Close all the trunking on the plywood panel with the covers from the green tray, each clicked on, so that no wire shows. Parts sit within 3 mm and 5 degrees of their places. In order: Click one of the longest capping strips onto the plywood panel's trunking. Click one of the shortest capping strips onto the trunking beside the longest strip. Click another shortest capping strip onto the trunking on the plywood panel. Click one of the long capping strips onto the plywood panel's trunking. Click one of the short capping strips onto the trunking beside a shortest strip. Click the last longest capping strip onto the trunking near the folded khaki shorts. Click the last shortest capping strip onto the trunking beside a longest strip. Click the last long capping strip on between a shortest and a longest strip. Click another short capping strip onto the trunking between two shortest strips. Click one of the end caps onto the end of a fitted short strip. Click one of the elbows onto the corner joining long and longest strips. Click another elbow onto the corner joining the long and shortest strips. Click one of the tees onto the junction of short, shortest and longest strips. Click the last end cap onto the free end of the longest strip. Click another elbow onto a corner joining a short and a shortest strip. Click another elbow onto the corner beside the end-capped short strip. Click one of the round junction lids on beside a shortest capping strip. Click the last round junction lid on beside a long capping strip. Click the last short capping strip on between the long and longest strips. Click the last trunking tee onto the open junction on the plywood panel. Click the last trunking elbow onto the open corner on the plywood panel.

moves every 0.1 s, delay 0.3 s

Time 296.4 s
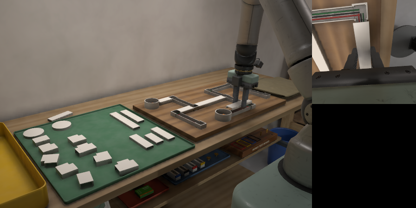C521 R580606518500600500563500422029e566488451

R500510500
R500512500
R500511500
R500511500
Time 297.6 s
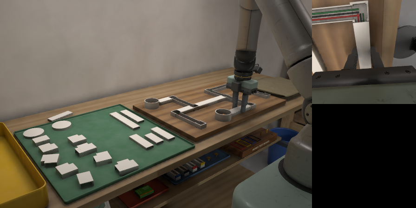C521 R581611518500600500563500422029e566491454

R500498500
hold
hold
R500500500
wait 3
R500500500500500500510
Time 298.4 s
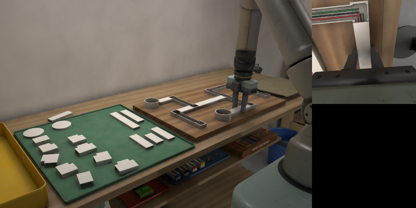C521 R581611518500600500563500422029e566490454

R500500500500500500508
hold
hold
R499495499
R497484498500499500500
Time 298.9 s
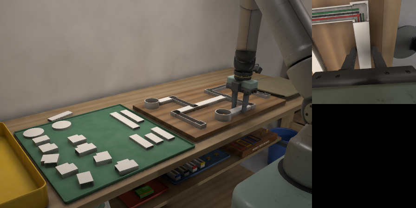C521 R581611518500600500563500422037e566490454

R490477494500495500500
R477479487500489500500
R466485480500484500500
R461491478500482500500
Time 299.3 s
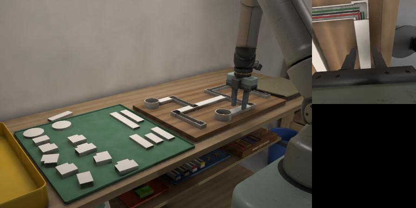C521 R579605517500600500565500424037e566487450

R461495477500482500500
R461497477500482500500
R461498478500482500500
R461500478499481500500
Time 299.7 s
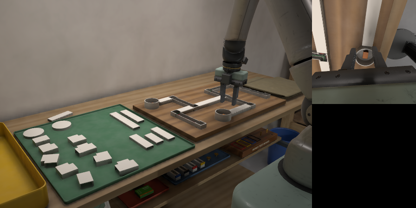C521 R563601507500600500583500444037e563481440

R462500478499481500500
R462500477500482500500
R462500478500482500500
R461500478500482500500
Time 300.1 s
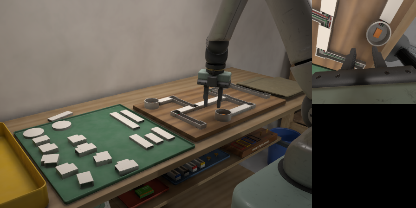C521 R546600497500600500595500469037e559479434

R461500478500482500500
R461500477500482501500
R462500478500482501500
R462500478500482500500
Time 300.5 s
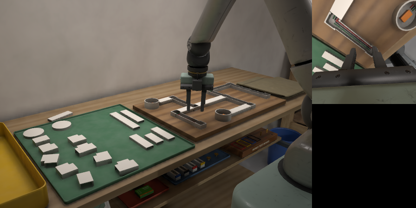C521 R529600487500600500600500496037e555478428

R461501477499482500500
R461501477499482500500
R462502478500481500500
R462504478500481500500
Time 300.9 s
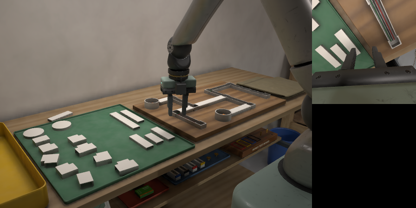C521 R512600477500600500597500524037e551479425

R462507478500482500500
R464511479500483500500
R470515482500486501500
R481517489500491501500
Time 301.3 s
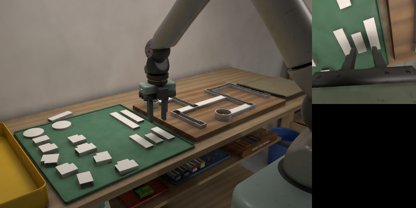C521 R495602467501600500586500550037e544482423

R491515495500496500500
R497508499
hold
hold
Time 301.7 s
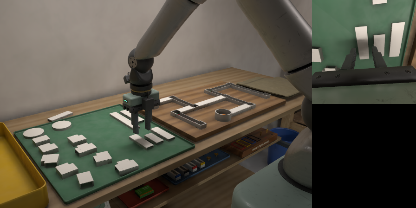C521 R486609462500600500578500563037e537486424

hold
R500510500
R501519500500500501500
R500520500
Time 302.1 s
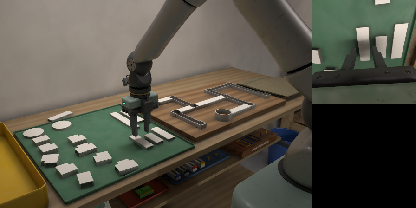C521 R486609462500600500578500563037e537486424

R501515500
R500508500
R500503500
hold
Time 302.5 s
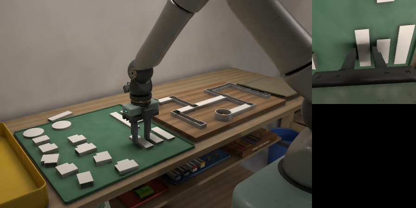C521 R486617462499600500578501563037e534490426

R500500500500500500483
hold
hold
hold
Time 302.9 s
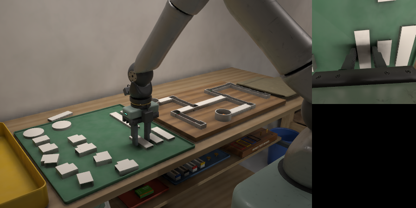C521 R486618462499600500578501563029e534490427

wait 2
R500489500
R503476502
R512468509
R522467518
R531474525
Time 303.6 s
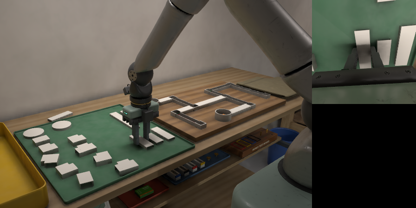C521 R486614462499600500578501563029e536488425

R537484529
R539492532
R539496532
R540500532
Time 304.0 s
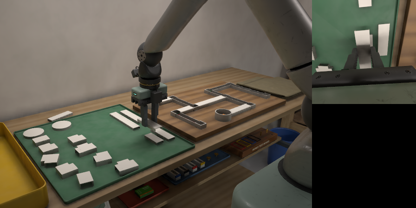C521 R497602471499600500578501563029e547481427

R540502532
R538505531
R533507527
R524510519
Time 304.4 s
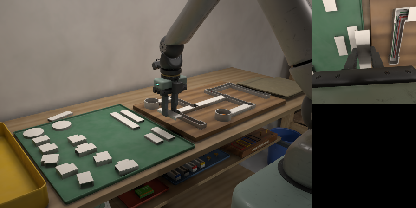C521 R514601485499600500578501563029e555480433

R514511511
R505508505
R501503502
hold
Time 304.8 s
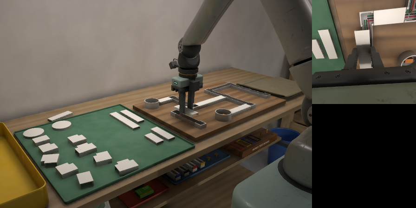C521 R527604495499600500578501563029e558482439

hold
R500504499
R500509499501499500500
R499511500
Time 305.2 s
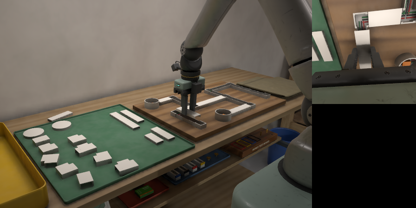C521 R528605496499600500578501563029e558483440

R499511500
R500511500
R500512499
R500513499
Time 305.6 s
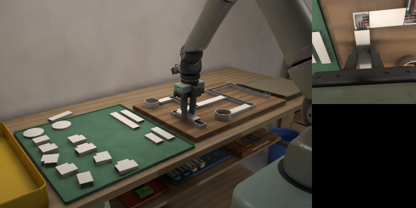C521 R527610496500600501577500563029e557485441

R500516500
R500517500500500500500
hold
hold
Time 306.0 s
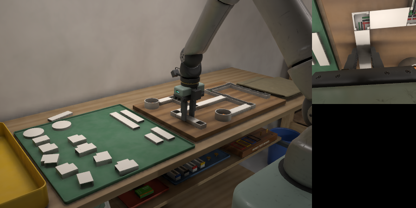C521 R528611496499600500577500563029e556485443

R500507500
R500499500
R500497500
hold
hold
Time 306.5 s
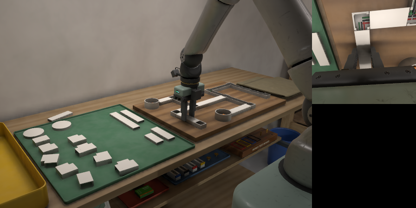C521 R528611496499600500577500563029e556485442

R500500500
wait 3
R500500500500500500510
R500500500500500500508
hold
hold
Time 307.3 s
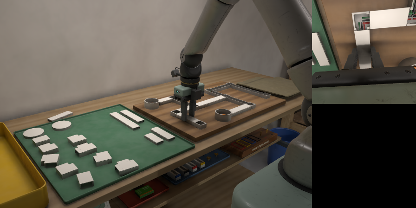C521 R528611496499600500577500563029e556485442

R499495500
R497484500
R488476501501500501500
R470478503502500501500
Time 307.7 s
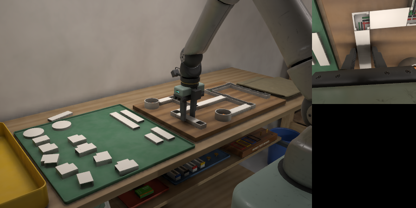C521 R528611496499600500577500563037e557485442

R454484505502500502500
R448491505502500502500
R447495505503500502500
R446499505503500502500
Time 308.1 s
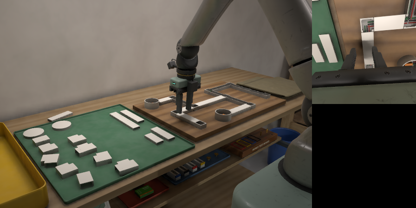C521 R518602497498600502577500563037e554484438

R447501505503500502500
R447503506503501503500
R448507505503501503500
R452512505503500502500
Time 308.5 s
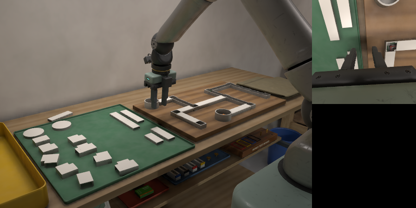C521 R495600499495600506577500563037e543490438

R461515504
R476517503501500501500
R490515502501500501500
R497508500
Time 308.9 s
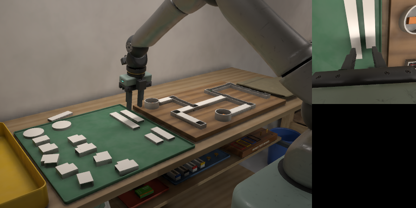C521 R473604501493599510578500563037e532501440

hold
hold
hold
R500510501500500501500
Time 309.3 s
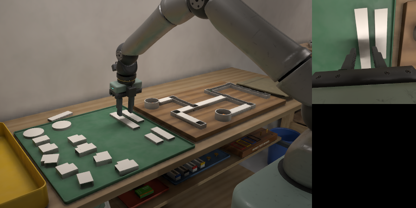C521 R469609501492599511578500563037e529504441

R500519502
R501520501
R500515500
R500509500
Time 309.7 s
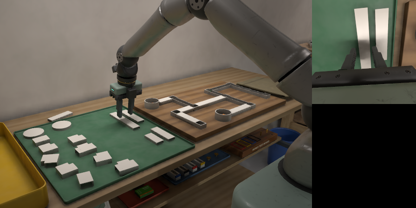C521 R469613502491599511578500563037e529506442

hold
hold
R500500500500500500483
R500500500
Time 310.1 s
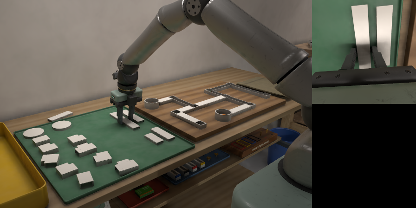C521 R469617502491599511578500563037e528509443

hold
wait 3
R501488500
R504476502
R515468508
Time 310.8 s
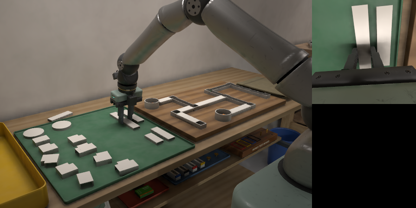C521 R469617502491599511578500563029e528509443

R528469515500500500500
R538475521
R542485523
R544492525
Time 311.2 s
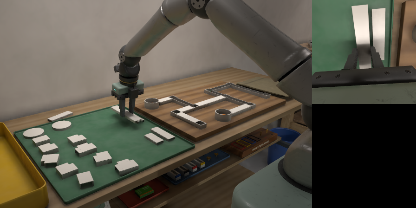C521 R473607504491599511578500563029e534501442

R546496525
R546499525
R545500525
R546500525
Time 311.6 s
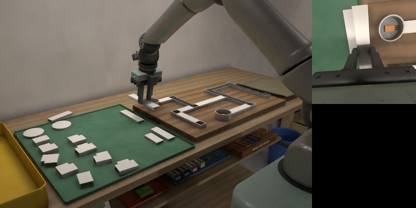C521 R492600515491599511578500563029e545495447

R546500526
R546500526
R546500525
R546500525
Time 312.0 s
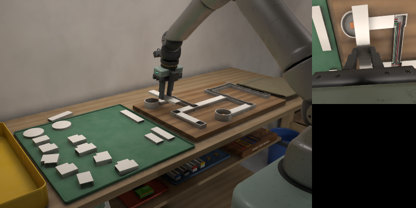C521 R512600526491599511578500563029e555494453

R545501525
R545501525
R545500525
R546500525
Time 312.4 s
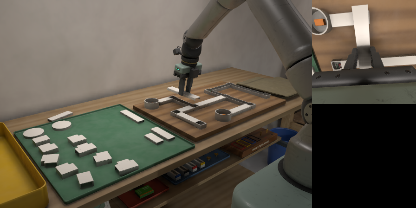C521 R532600537491599511578500563029e565496459

R546500525
R546500526501500500500
R545500525
R545500525
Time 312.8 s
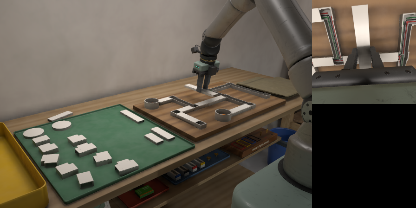C521 R552601548491599511578500563029e575500465

R546500525
R546501525
R546501525
R546501526
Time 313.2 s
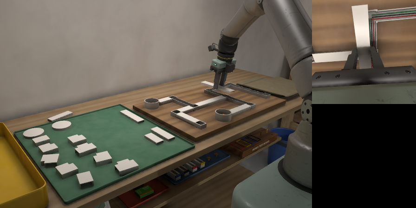C521 R572601559491599511578500563029e585506471

R545502525
R543505524
R539507522
R528510516
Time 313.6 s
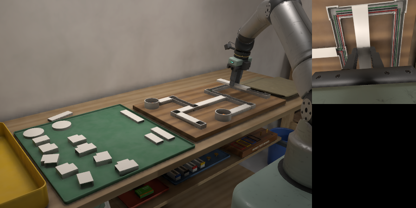C521 R592601571491599511578500563029e596519478

R516510509
R506506504
hold
hold
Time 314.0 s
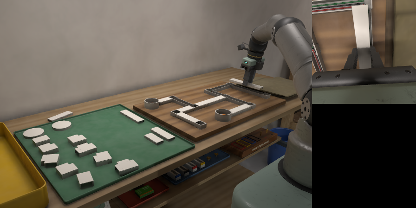C521 R607605579491599511578500563029e602535483

R500500500
R500501500
R500504500
R500508499499500500500
R500511499
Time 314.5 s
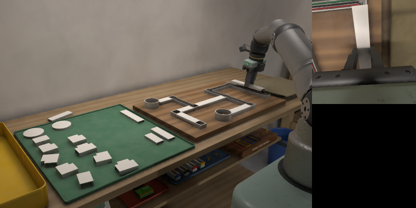C521 R608606580491599512578500563029e602536484

R500511500
R500512500
R500514500
R500518500
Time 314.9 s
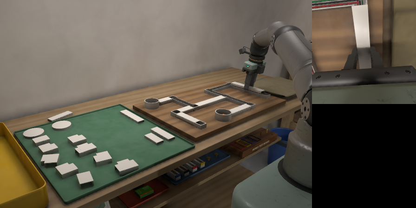C521 R608609579491599511578501563029e602539484

R500524500
R500525500
hold
hold
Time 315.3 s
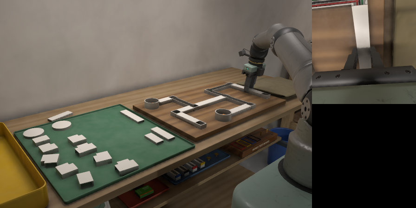C521 R608611579491599512578500563029e602539484

R500512500
R500501500
R500498500
hold
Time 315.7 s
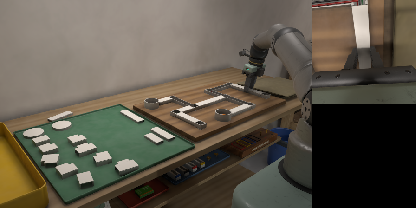C521 R608611579491599512578500563029e603539484

hold
R500500500500500500500
hold
hold
hold
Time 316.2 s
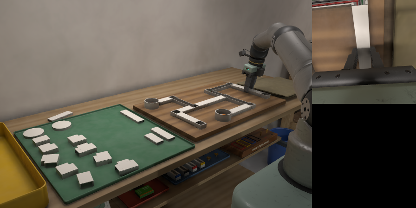C521 R608611579491599511578500563029e602538484

R500500500500500500510
R500500500500500500508
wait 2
R499496499
R498485498499500500500
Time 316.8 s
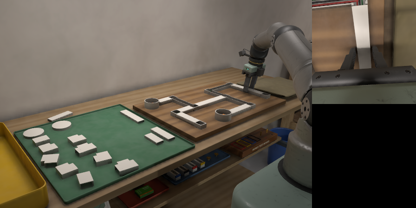C521 R608611579491599512578500563037e602538484

R492477493
R481480481499500499500
R470484470
R465490465499500499500
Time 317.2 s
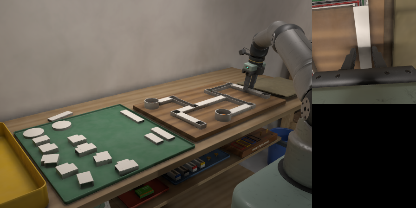C521 R607607579491599511578500563037e602533483

R464495464498500499500
R463498463
R463499464499500499500
R464499464498500499500
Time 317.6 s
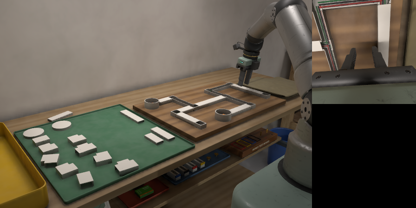C521 R594601566492599510578500563037e594510474

R464500464
R464500463
R463500463499500499500
R463500464498500499500
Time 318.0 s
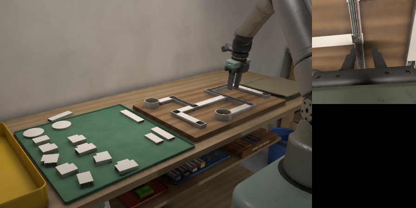C521 R578600550493599508578500563037e585497464

R464500464498500499500
R464500464
R463500464499500499500
R464500464498500499500
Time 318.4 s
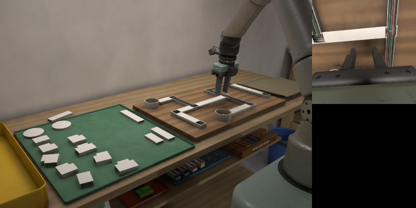C521 R562600533495600507578500563037e577489455

R463500464
R463499464498500499500
R464500464
R464500465
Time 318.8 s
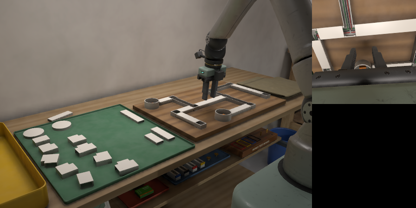C521 R546600517496600505578500563037e570484447

R464500464499500500500
R463499464498500499500
R463500464
R463501464499500499500
